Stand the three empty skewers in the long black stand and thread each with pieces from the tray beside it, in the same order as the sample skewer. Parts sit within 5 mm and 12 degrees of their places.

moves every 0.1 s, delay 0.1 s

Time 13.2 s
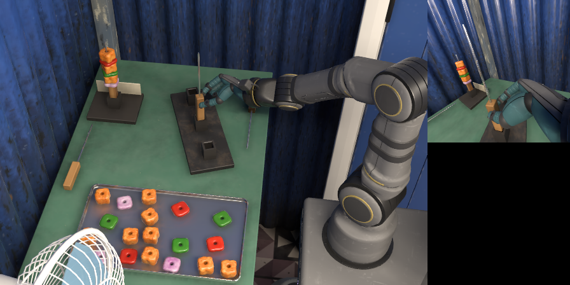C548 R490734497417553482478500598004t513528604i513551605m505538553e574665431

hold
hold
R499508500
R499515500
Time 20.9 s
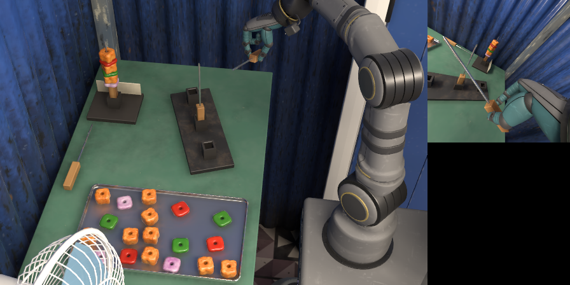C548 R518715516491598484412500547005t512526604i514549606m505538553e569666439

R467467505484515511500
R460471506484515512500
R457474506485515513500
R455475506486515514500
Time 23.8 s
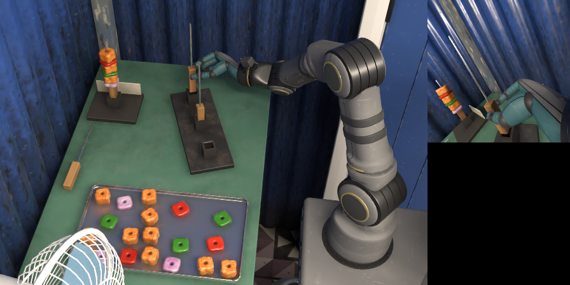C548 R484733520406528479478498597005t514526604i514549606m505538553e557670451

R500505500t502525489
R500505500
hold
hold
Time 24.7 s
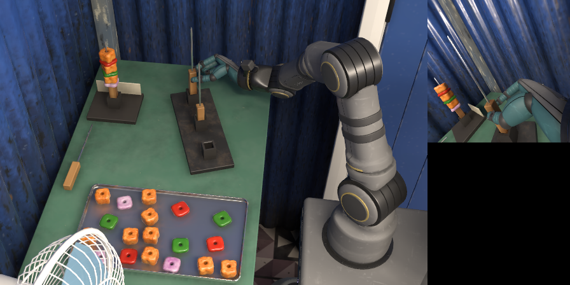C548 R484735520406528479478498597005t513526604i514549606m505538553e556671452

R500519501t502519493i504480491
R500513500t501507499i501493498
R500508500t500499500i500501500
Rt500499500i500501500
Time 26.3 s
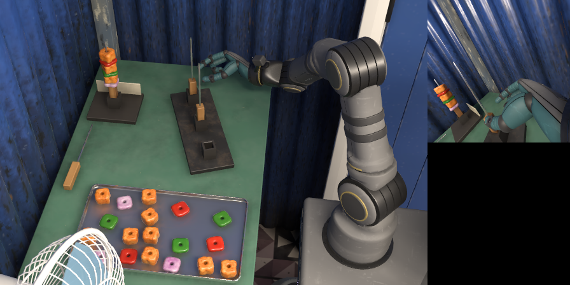C548 R491728521408530473472498596019t513518604i513562605m505537562e560669450

R497430499502486494500
R487432493502484494500
R474442483502483494500
R461457474503482494500
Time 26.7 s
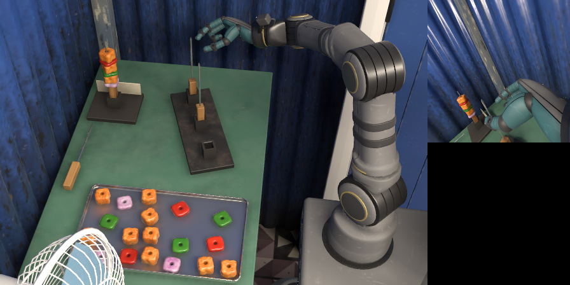C548 R490709520415535461458498591019t513518604i513562605m505537562e564668446

R451473465503483494500
R445487461503484495500
R442494459503485496500
R442498459503486496500
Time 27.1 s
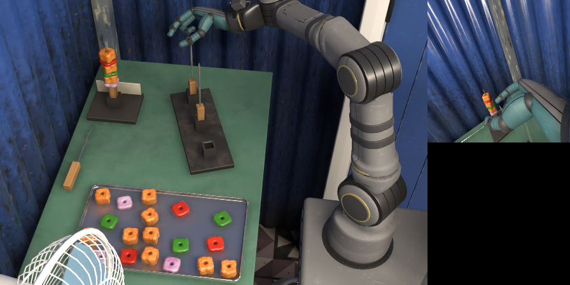C548 R475700508427542447441499581019t513518604i513562605m505537562e562668445

R441499458503486496500
R441499458503486496500
R441500458504486496500
R442500458504487497500
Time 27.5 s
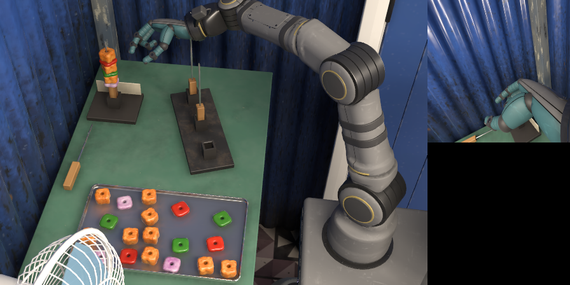C548 R453699492440549436427499568019t513518604i513562605m505537562e553670447

R442500458504487497500
R442501458504486497500
R442506459504485497500
R444516461505484497500
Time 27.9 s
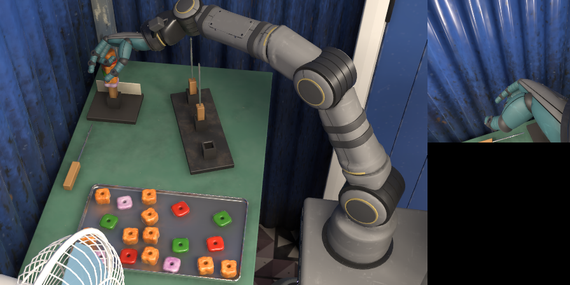C548 R437700480451553431418499557019t513518604i513562605m505537562e545674449

R451530465505483497500
R460544472506482497500
R472556480506483497500
R483564489505484498500
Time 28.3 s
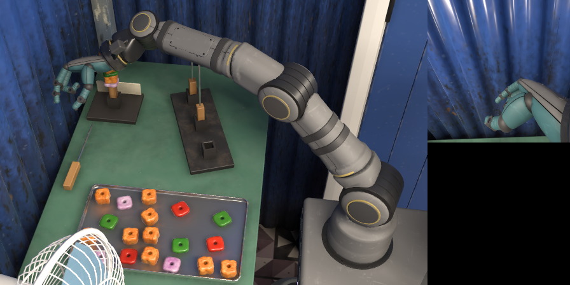C548 R421713467470561426407500538019t513518604i513562605m505537562e527690454

R491568495505485499500
R496570499505486499500
R498565500505487499500
R499557500504489499500
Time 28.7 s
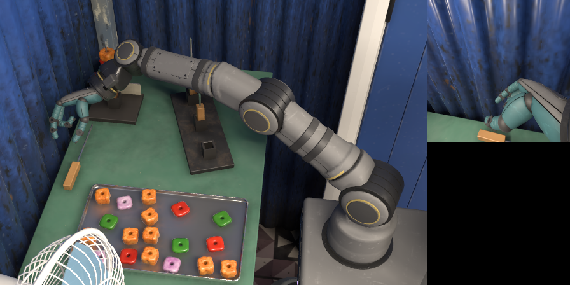C548 R419736466484565426402500522019t513518604i513562605m505537562e520703458

R500541500503492499500
R500523500
hold
R500502501500499500500
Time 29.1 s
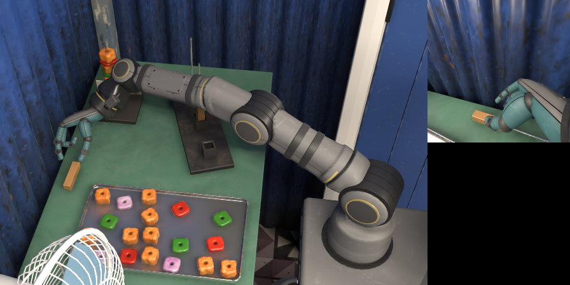C548 R419746466489567427401500515019t513518604i513562605m505537562e518710460

hold
hold
hold
R500509500
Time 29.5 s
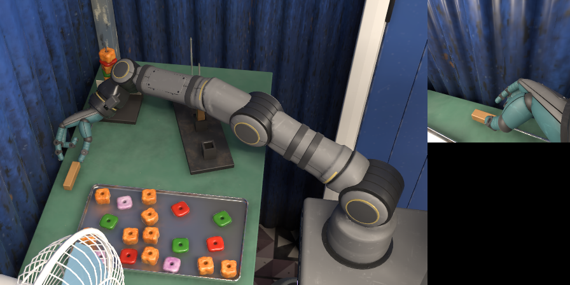C548 R419746466490567427401500514019t513518604i513562605m505537562e518711460

R500518499t500502500i500497500
R500525499t500504500i500495500
R500524499t500504500i500495500
R500517500t500504500i500495500
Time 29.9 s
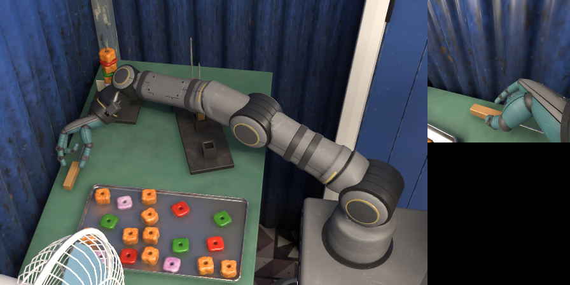C548 R419753466490567427401500514014t513521604i513558605m505537562e517713460

Rt500503500i500495500
Rt500503500i500495500
Rt499503500i500494500
Rt499503500i500494500
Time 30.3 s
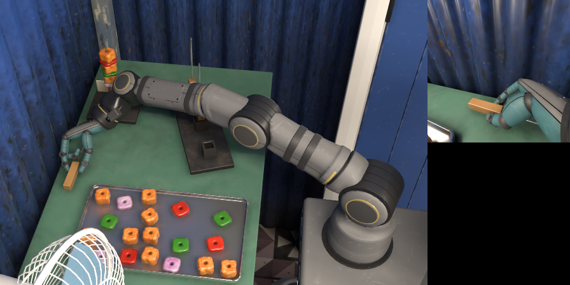C548 R419755466490567427401500514008t513524604i513553606m506537562e517714461

Rt500501500i500499499
Rt501509497i502490496m500500499
Rt502519494i504481492m500500497
Rt503526490i505475488
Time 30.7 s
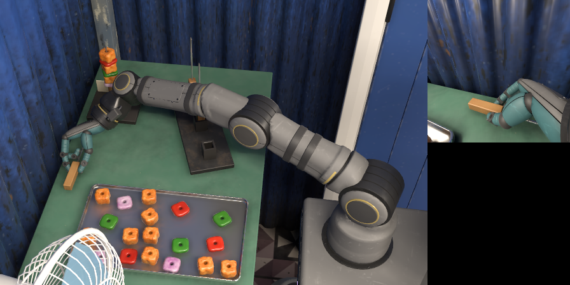C548 R419755466490567427401500514005t513525604i517549605m506537561e517714461

Rt503525490m500500497
Rt505525489i499476487m500500497
hold
Rt506525489i505476488m500500497
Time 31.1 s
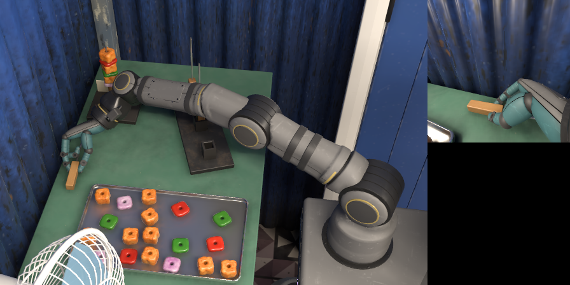C548 R419755466490567427401500514004t512526604i513549605m506537558e517714461

R501499500501501500500
R505491501503503500500
R510482501507505499500m500500498
R519479501511508498500
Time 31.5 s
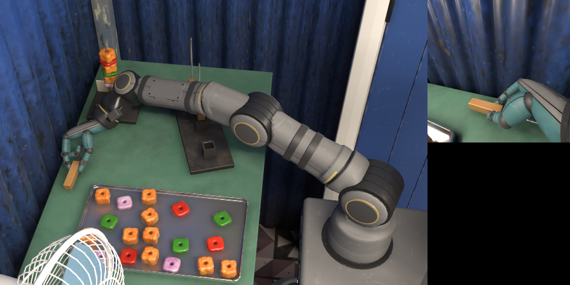C548 R420753466488569429401500517004t514526604i513549605m506537555e519708459

R526482501515511496500
R531485502518514495500t502525489m500501498
R533486502519514494500
R534487502519515493500
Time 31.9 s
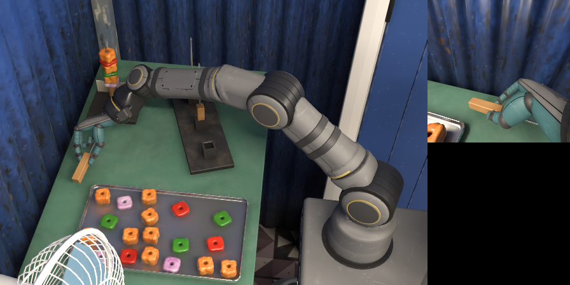C548 R427749467483580442404500529005t514526604i513549605m506538553e525692454

R533488502518514492500
R532489501518515491500
R531489501517515490500
R531488501517515490500
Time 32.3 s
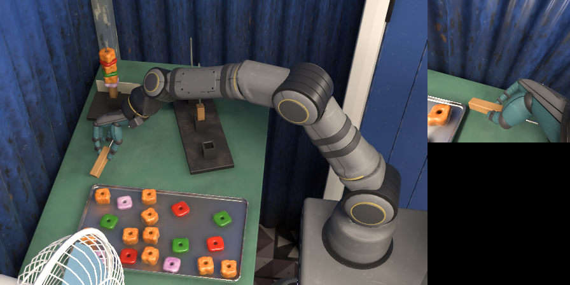C548 R438746468482591463410500544005t514526604i513549605m506538553e535678443

R531488502517515490500
R530488502516514489500
R530489502516515488500
R529489502515515487500
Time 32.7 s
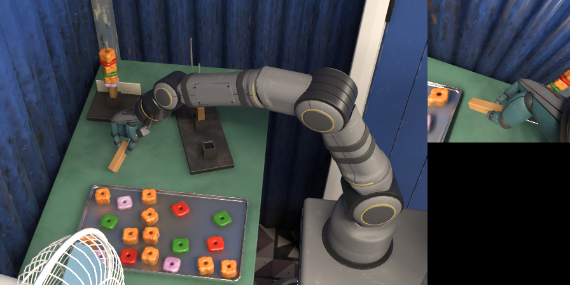C548 R449742469488598483419500558005t514526604i513549605m506538553e543672432

R529489503515515486500
R529488503515515486500e507499474
R529488503515516485500
R529488503514516485500
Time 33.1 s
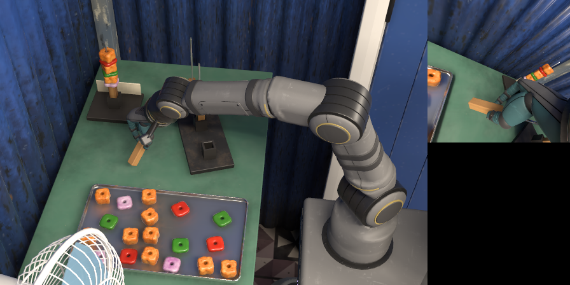C548 R459739470501600500430501571005t514526604i513549605m506538553e547670424

R529488503514516484500
R529488504513515483500
R529489503512515483500
R529489503511515483500
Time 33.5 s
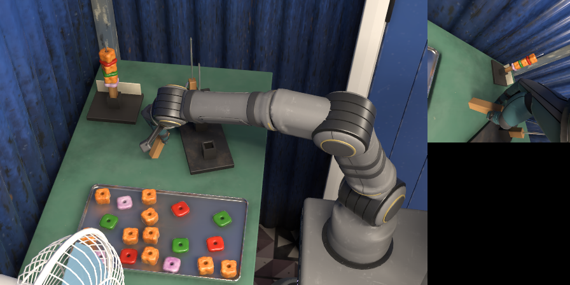C548 R469736472520597513443501582005t514526604i513549605m506538553e548671417

R528489503511516482500
R528489504510516482500
R528490504509516481500
R529490504508515481500
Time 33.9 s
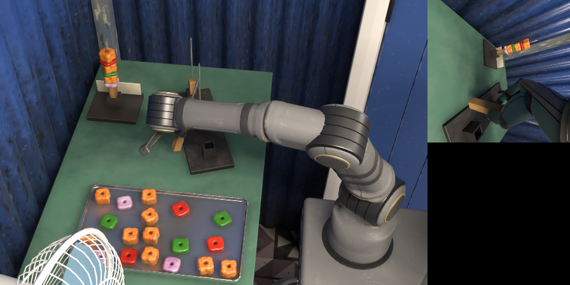C548 R480732473541589518458500591005t514526604i513549605m506538553e546673413

R528492504507515481500
R524498504505513483500
R519504504504511487500
R512505502502507492500
